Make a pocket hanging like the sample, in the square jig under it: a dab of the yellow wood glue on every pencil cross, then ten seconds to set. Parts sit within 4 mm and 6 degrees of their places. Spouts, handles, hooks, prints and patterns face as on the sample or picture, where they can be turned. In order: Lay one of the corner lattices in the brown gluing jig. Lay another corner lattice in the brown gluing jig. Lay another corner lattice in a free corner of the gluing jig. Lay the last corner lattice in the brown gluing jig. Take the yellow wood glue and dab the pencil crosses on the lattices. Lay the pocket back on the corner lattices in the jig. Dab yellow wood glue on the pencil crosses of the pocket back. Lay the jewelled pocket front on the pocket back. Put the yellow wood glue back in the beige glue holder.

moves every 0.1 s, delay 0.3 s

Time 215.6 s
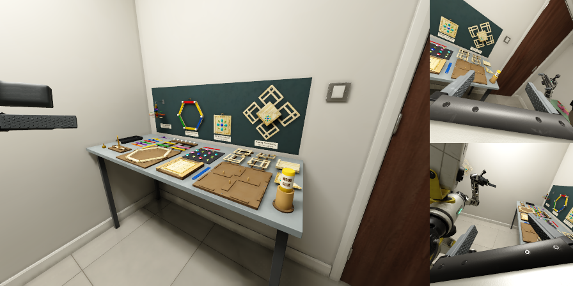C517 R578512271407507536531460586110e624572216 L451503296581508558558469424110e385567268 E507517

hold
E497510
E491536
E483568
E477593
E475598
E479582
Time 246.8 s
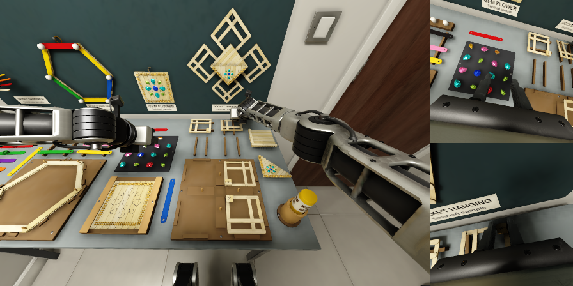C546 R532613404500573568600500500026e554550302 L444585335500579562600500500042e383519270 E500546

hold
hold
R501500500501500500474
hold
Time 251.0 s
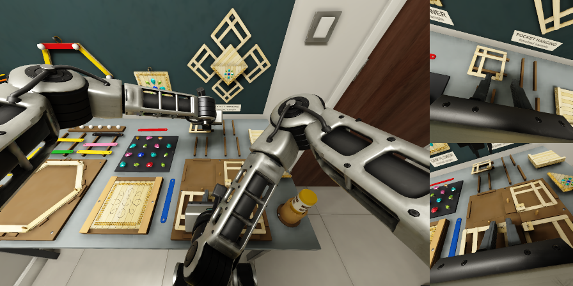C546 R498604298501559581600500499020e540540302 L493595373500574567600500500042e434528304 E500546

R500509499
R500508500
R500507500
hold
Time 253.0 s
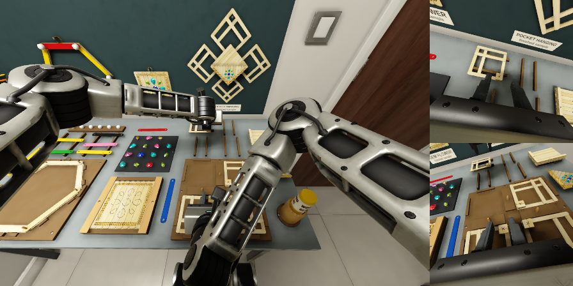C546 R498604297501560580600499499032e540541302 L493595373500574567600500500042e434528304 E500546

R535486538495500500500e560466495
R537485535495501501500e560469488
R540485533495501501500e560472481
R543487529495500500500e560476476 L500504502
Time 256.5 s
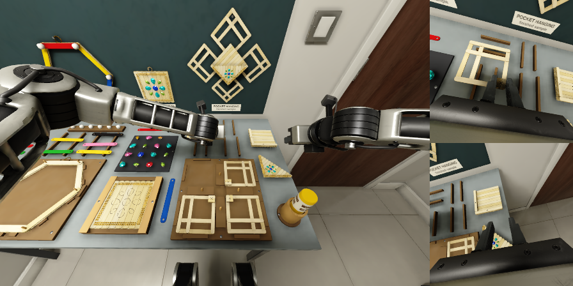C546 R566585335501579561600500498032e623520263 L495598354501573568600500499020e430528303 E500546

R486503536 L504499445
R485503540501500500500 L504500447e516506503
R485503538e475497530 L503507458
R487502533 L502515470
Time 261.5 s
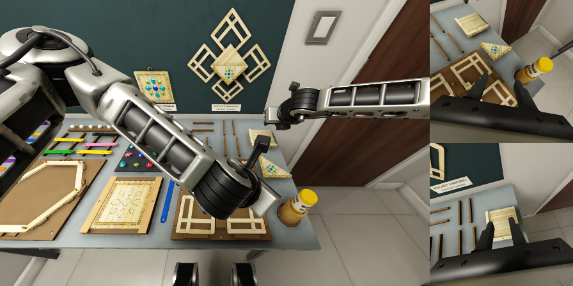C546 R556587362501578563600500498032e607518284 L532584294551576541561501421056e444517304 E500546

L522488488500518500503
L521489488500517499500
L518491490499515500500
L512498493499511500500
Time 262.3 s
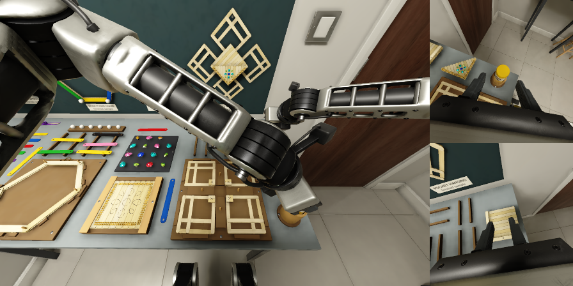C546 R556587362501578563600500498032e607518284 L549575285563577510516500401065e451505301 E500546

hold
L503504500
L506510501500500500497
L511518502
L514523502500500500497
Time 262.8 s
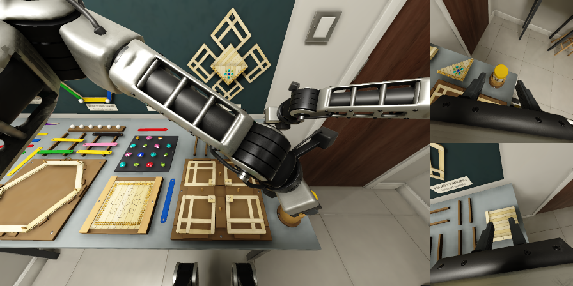C546 R556587362501578563600500498032e607518284 L550576284564577509514500401065e452505301 E500546

L515523502
L514520502500499500497
L512517502e515513499
L511514502500500500500
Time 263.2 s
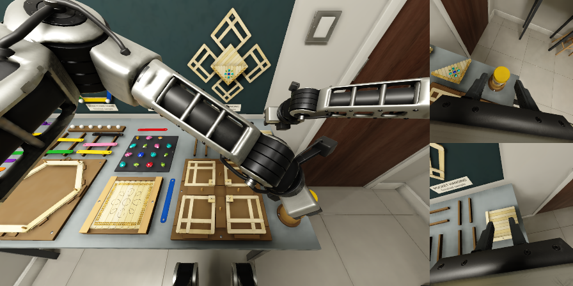C546 R556587362501578563600500498032e607518284 L554583285564577509513500401059e457512302 E500546

L510511501
L507509501
L504505501
hold
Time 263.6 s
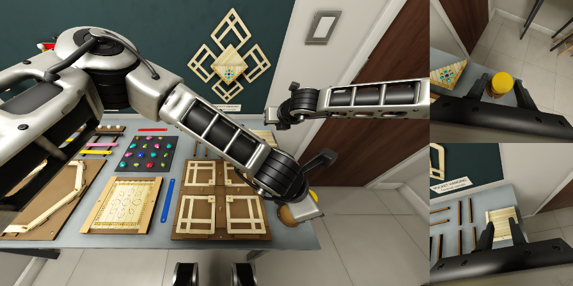C546 R556588362501578563600500498032e607518284 L560591285564577509514500401056e463518302 E500546

hold
hold
L500500500500500500476
hold
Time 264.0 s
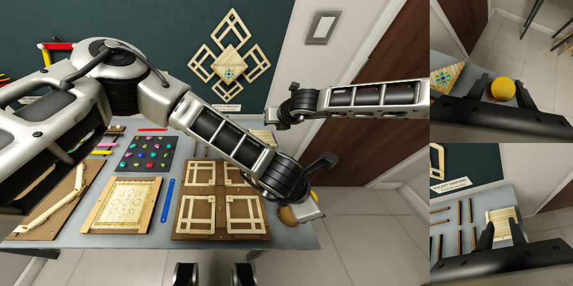C546 R556588362501578563600500498032e607518284 L562593286564577509514500401056e465520301 E500546

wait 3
L500500499500500500495
hold
hold
L500500500
L500496500
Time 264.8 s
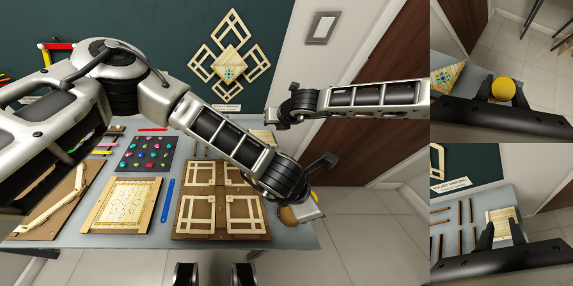C546 R556588362501578563600500498032e607518284 L562593286564577509514500401036e465520301 E500546

L500490500
L500478501
L500465501e497471495
L497456501e491464494
L491454501e484465494
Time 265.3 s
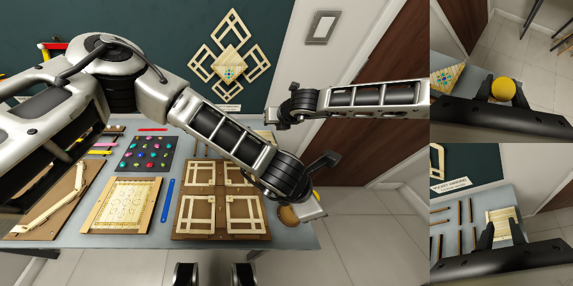C546 R556588362501578563600500498032e607518284 L562591286564577509514500401036e465519301 E500546

L478464505e472474497
L461482510500499500500e458485501
L450500513500497500500e451496503
L447512514499494500500e450506503
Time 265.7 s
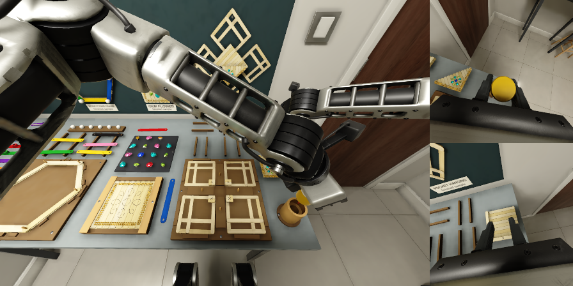C546 R556588362501578563600500498032e607518284 L559572286564577509514500401036e461505299 E500546

L448519514499491500500e453511501
L449522514500490501500
L454522512500491501500
L462522510500494500500
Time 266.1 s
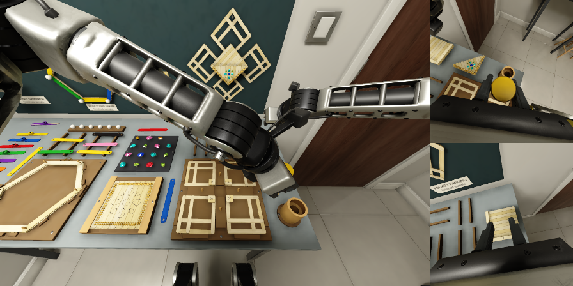C546 R556588362501578563600500498032e607518284 L538573292563576512520499402036e441503300 E500546

L472521507500497500500
L482517505e484511497
L491510503e494504498
L497504501
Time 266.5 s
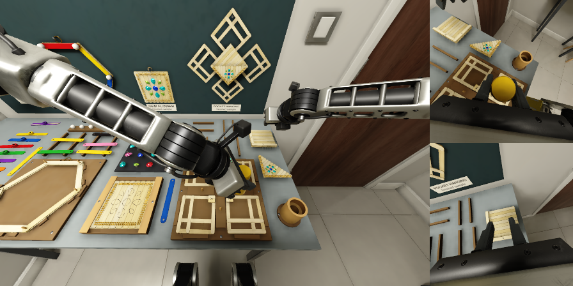C546 R556587362501578563600500498032e607518284 L520582296561576519531499405036e423511299 E500546

hold
hold
L500505500
L500510500
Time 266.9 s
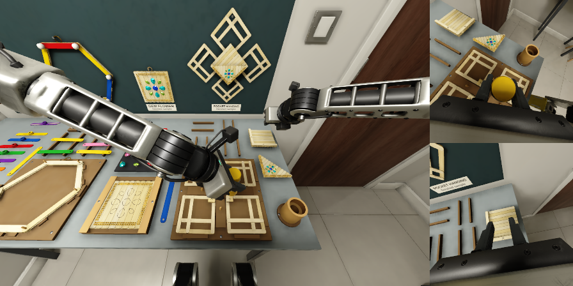C546 R556587362501578563600500498032e607518284 L517586297561577520531500405036e418514298 E500546

L499512500
L499511500500499500500
L500507500
hold
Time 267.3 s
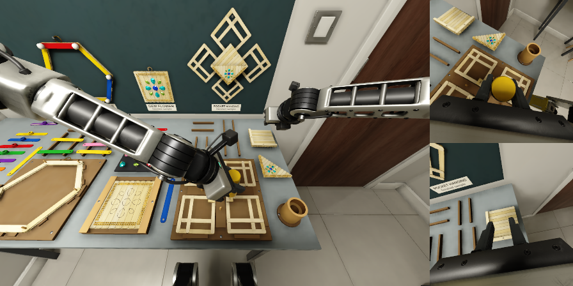C546 R556587362501578563600500498032e607518284 L517588297561577520531500405036e418516299 E500546

L500494500
L496488500
L483487500e484482490
L471492500e472483484
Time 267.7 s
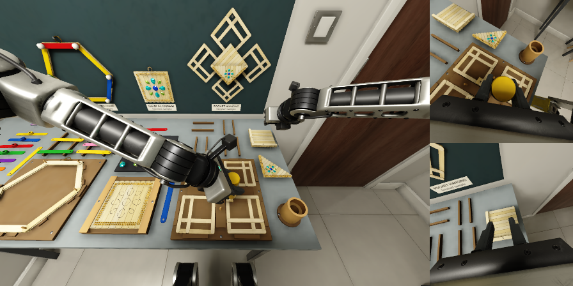C546 R556587362501578563600500498032e607518284 L517591297561577520532500405036e418520299 E500546

L468499500
L473505499
L484510500
L494512500
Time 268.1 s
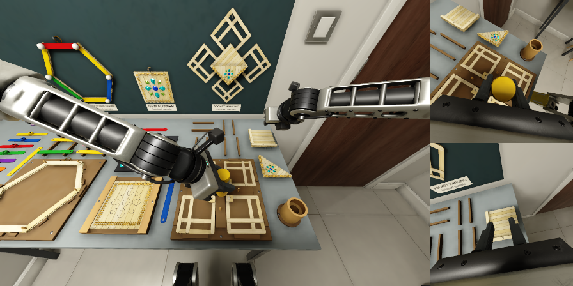C546 R556587362501578563600500498032e607518284 L508587297561577520532500405036e412514295 E500546

L499509500
L500502500
L501492501
L505485505500499500500
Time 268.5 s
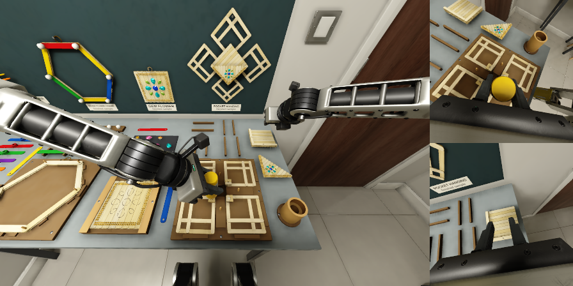C546 R556587362501578563600500498032e607518284 L502591297561577520532500405036e404516291 E500546

L516487517500494500500e518489508
L527494530500489500500e531498517
L531500533500487500500e534506519
L527504528500489500500
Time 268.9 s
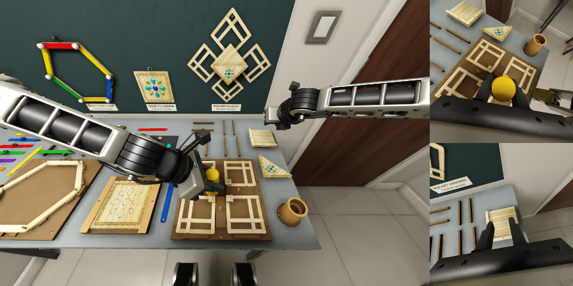C546 R556587362501577563600500498032e607518284 L504587299561577521533500406036e405514291 E500546

L516510517500493500500
L506513507
L501509502
L499502500
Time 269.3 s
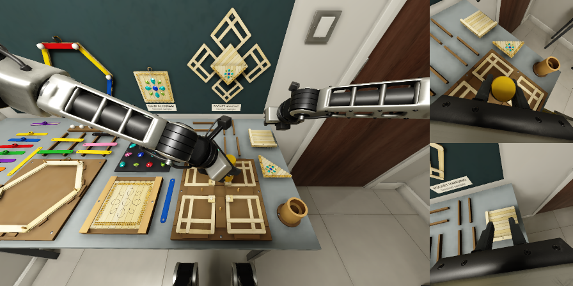C546 R556588362501578563600500498032e607518284 L515587310556577530547500412036e418515298 E500546

L499494500
L496488500
L484488500e484487492
L471492500e473488486
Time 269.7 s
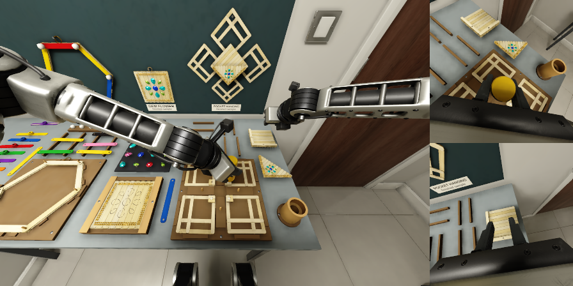C546 R556587362501578563600500498032e607518284 L516591312556577531549499413036e420519300 E500546

L467499500e470495484
L472506499e474501486
L485510500e486506493
L495512500e497508500
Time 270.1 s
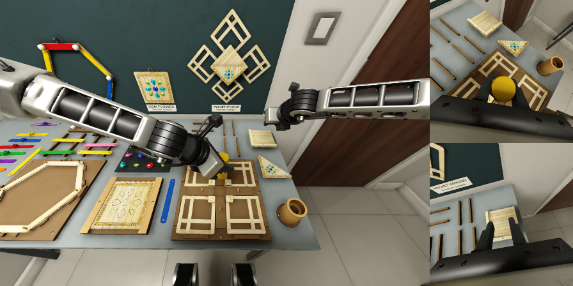C546 R556588362501577563600500498032e607519284 L510587312556577531549500413036e413515296 E500546

L499508500
R499501500
R496505499 L500494500
R492509499 L498486501500499500500
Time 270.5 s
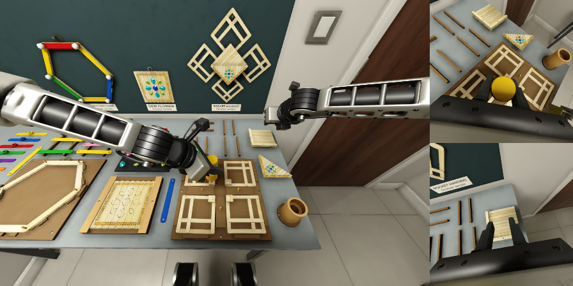C546 R556588362501578563600500498032e607519284 L502591312556577531549500413036e406517293 E500546

R485517498 L489480505500498500500
R480523498 L478478509500496500500
R477526497 L463483516500492500500e473483474
R478526498e481512515 L452489520500490500500e464495467
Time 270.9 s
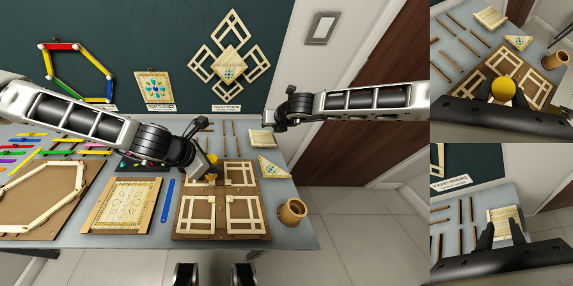C546 R554591362501578563600500498032e606519285 L501588312555577532550500413036e406516292 E500546

R482523499 L447492522500490500500e459511463
R487519501 L447493522500489500500e463516463
R493517503 L450494520500490500500e471512465
R497515505 L456494518500491501500e476512469
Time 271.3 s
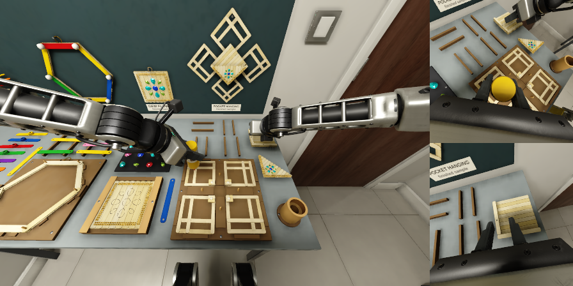C546 R544601361501578563600500498032e599525291 L485581319552577538560499420036e395510282 E500546

R499513505 L467495514500493501500
R500511504 L479497508500496500500
R501506503 L491498504501498500500
hold
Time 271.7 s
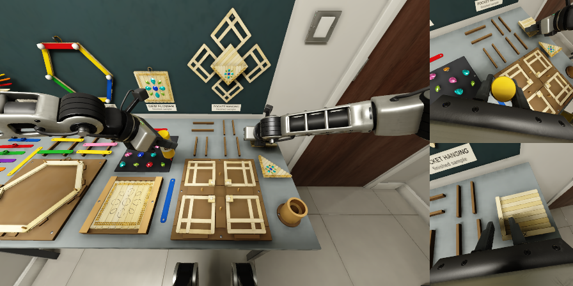C546 R542607362501577563600500498032e595529294 L466578327547577544569499428036e382516267 E500546

L500500500
R500500500
R500500500500501499468
hold
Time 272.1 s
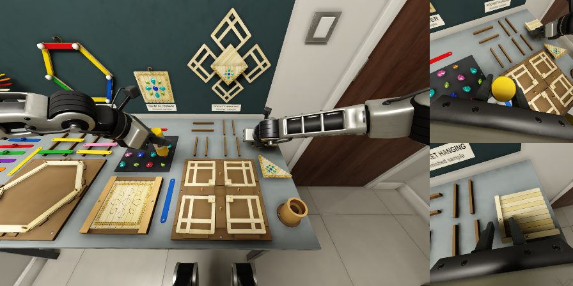C546 R542610363501577563600500498032e594531295 L461578329545577546572500431036e379517263 E500546

R500500500500500500500
hold
hold
hold
R499494499
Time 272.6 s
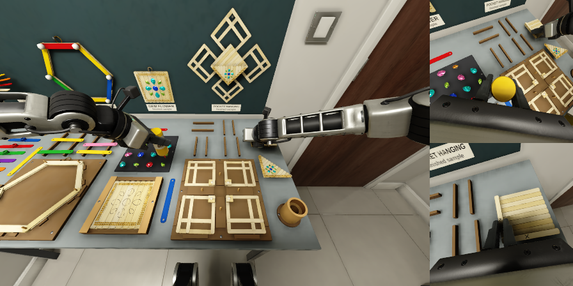C546 R542610363502577563600500498009e593531295 L461578329544577546572500431036e379517263 E500546

R497486497
R493476492
R488470484
R480476473e499485500
R472486463e493490504
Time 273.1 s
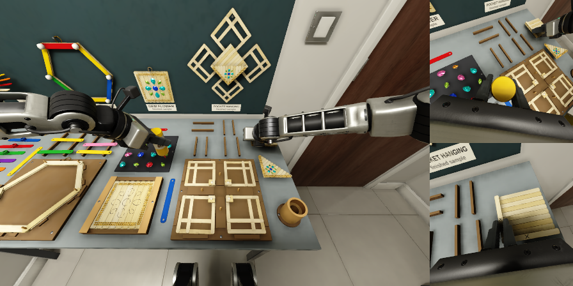C546 R541608363502577563600500498009e594529295 L461578329544577546572500431036e379517263 E500546

R467494458e486498508
R466497457e482501510
R466499457500499500500e478504511
R466499457e474505512
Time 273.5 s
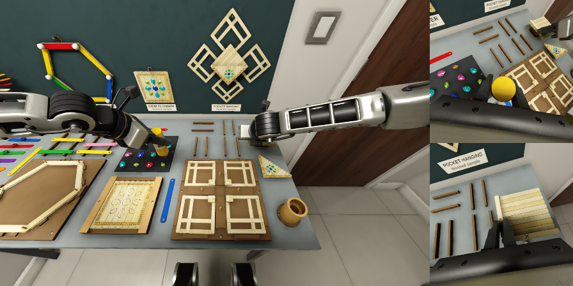C546 R533598352501577563600500498009e594524295 L461578329545577546572500431036e379517263 E500546

R467499456e468505513
R466498456 Le500500500
R466498457
R467499457
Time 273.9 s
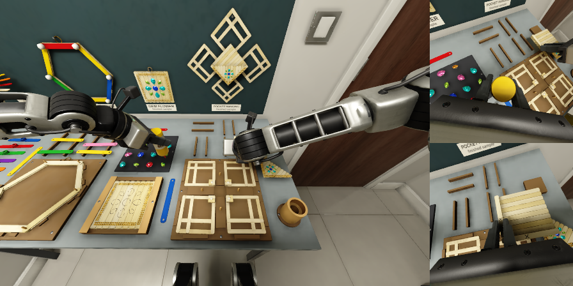C546 R519597334501577564600500499009e584525299 L461578329544577546572500431036e379517263 E500546

R467497457500499500500e454509507
R468500458e450511503
R473507466e455510500
R481514476e462502498
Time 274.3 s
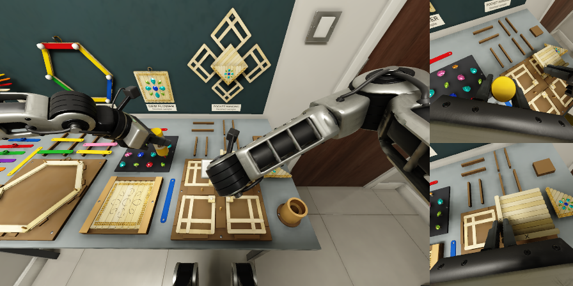C546 R505596315501577564600500499009e568530304 L461578329545577546572500431036e379517263 E500546

R491518487e477502498
R497515496
R500509500
hold
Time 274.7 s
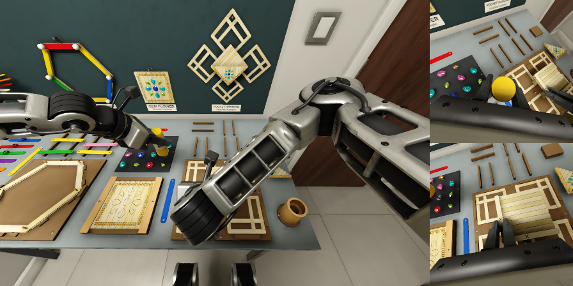C546 R494598301500577564600500500009e549533305 L461578329545577546572500431036e379518263 E500546

hold
hold
R500503500
R500506499
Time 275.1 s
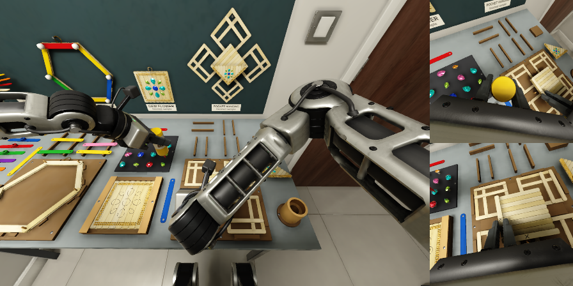C546 R493603299500577564600500500009e547534304 L461578329545577546572500431036e379517263 E500546

R500508499
R500508499
R500507500
R500506500
hold
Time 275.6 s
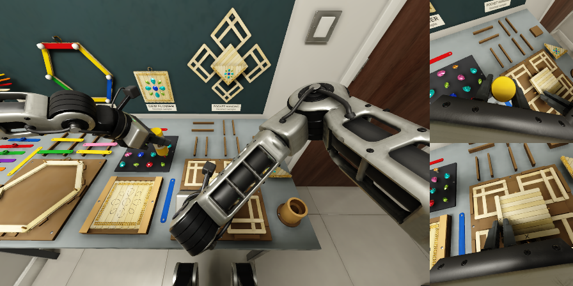C546 R493605299500577564600500500009e546535304 L461578329544577546572500431036e379517263 E500546

R500501500
hold
hold
R500500500500500500513
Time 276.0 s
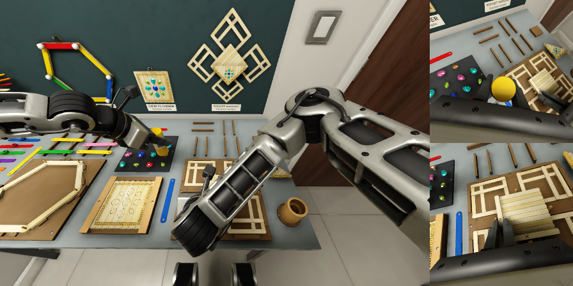C546 R493607299500577564600500500009e546537304 L461578329544577546572500431036e379517263 E500546

hold
hold
hold
hold
hold
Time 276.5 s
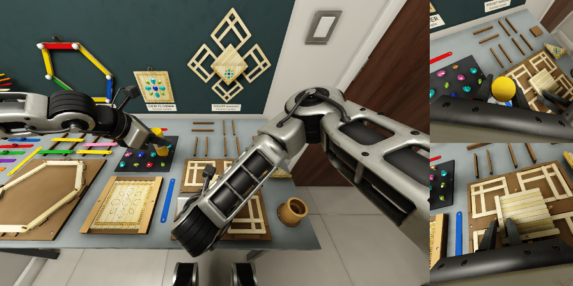C546 R493607299500577564600500500022e546537304 L461578329544577546572500431036e379517263 E500546

R500494499
R501487499500499500504
R505477504500497500500
R511472512500495500513 L501500499
R523479522499490499500 L505500496500502500500
R534491530498486499513e561470496 L511499492500504500500
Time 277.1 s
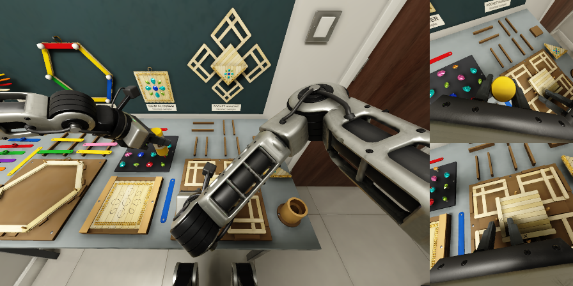C546 R493604299500577564600500501026e547536304 L461578329545577546572500431036e379517263 E500546

R541498532498484500500e571473488 L523499485500508500500
R543500529499483500513e573477480 L533499478500512500500
R545501524499482499500e574484471 L540499472499514500500
R547501520498482499514e577496460 L543499468499516500500
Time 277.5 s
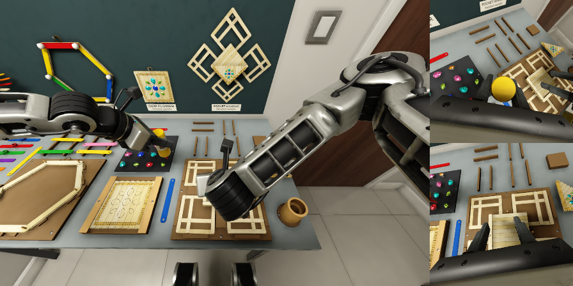C546 R502596307492578562599499514052e564524304 L463577327546577545570500429036e380517264 E500546

R550501514498483499500e577508449 L544499468500516500500
R552501508498484499511e569513441 L543499469500515500500
R553501499498484499500e559513434 L536506474500511500500
R552500494499484499510e548512431 L528512480500507499500
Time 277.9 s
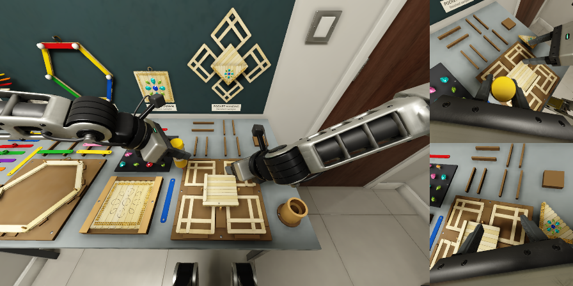C546 R521597318477580556592499539079e596518293 L479577316553577535555500416036e385515272 E500546

R548500491499485500500e535514434 L518513487500504499500
R542501492500487500504e525514442 L510510492
R531500496500491499500e513510462 L504506497
R520500499500494499500e506507479
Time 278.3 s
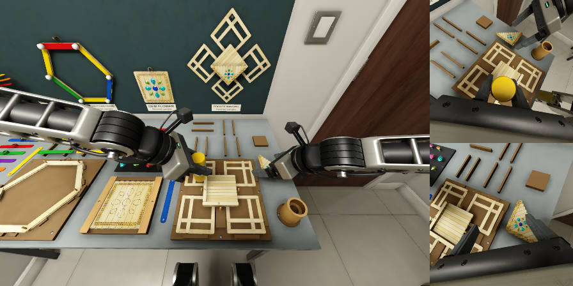C546 R545597318465582546579500561100e622523266 L495581305559577525539500408036e394515283 E500546

R509500501500496499500e502503492
Re501501499
hold
R500501500
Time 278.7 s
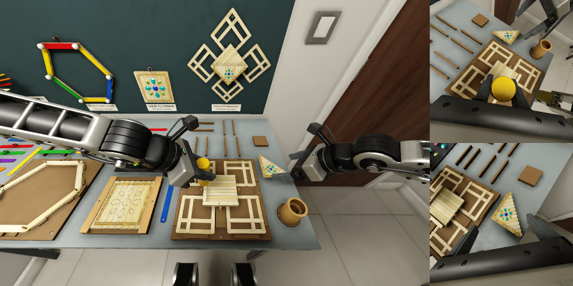C546 R557597317459582541571500570104e629528248 L497583303559577525539500408036e396517286 E500546

L500501500
L500505500
L500509499
L499512499
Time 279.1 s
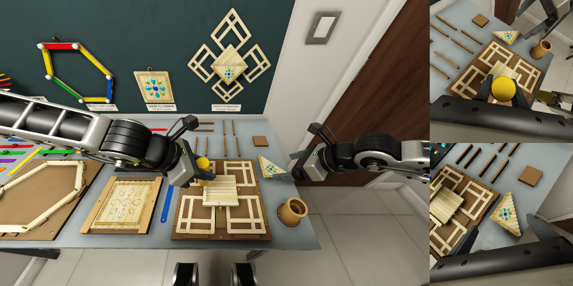C546 R557597317459582541571500571104e629528247 L497583304559577525539500408036e396517285 E500546

L499512499
L500508500
L500501500
L501493500
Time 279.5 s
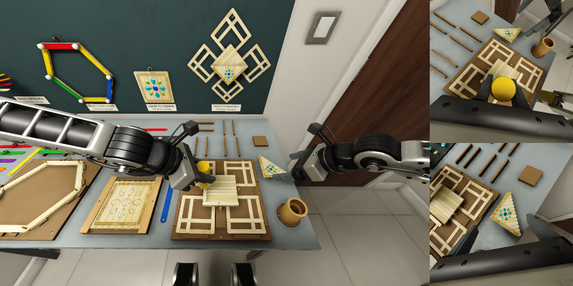C546 R557597317459582541571500571104e629528248 L497587303559577525539500408036e396520286 E500546

L503487497500501500500
L513488486500505500500e511488507
L523492475500509500500
R501500500 L526499473500510501500
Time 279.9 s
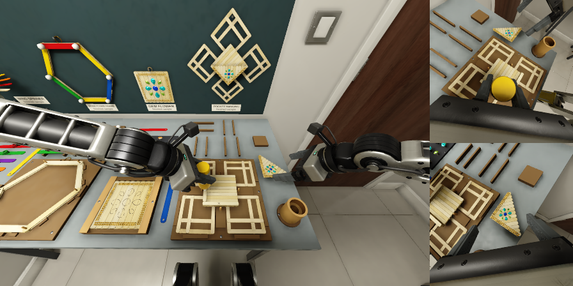C546 R557597317459582541571500571104e629528248 L497587303559577525539500408036e396521286 E500546

L522505477500509500500
L513510486
L504512495
L500508499
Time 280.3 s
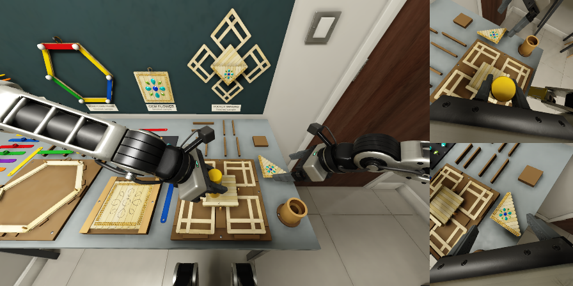C546 R557598317459582541571500571104e629528248 L506584294561577518528500404036e403519291 E500546

hold
L500495500
L499489501e500485498
L494482505500499500500e494479493
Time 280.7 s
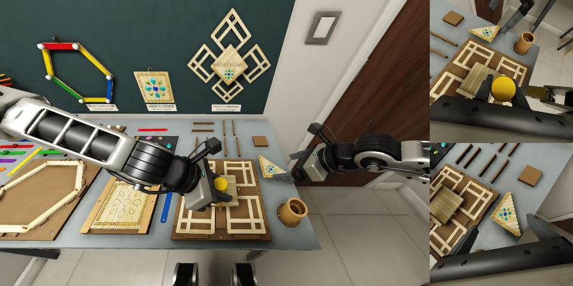C546 R557598317459582541571500571104e629528247 L508588292562577516525500403036e406524294 E500546

L487479511500496500500
L475484521500491500500
R499501500 L465493528500488500500
R497505502 L459498532500486500500e468497471
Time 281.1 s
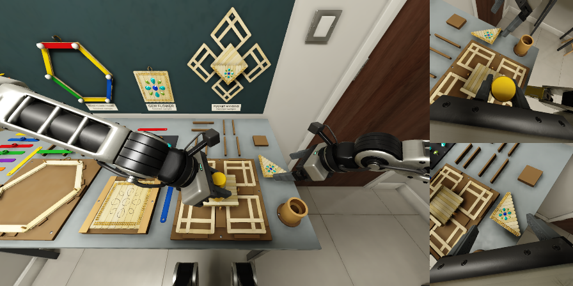C546 R557597317459582541571500571104e629528247 L507583292562577516526500403036e405518292 E500546

R495509505 L459498533500486501500
R492515510499501500500 L459498533500486501500
R489520513 L459498533500486500500
R490519512 L458498533500486500500
